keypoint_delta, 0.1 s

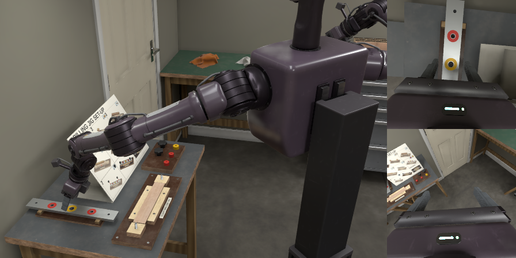R 487 452 1514, -58 66 48, 69 7 72, 110. L -455 902 1139, -39 91 10, 24 0 97, 66. Base. Camera 968, 0 47 88, 100 1 0

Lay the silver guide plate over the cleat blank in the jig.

R500500500 L501500500 B500500500
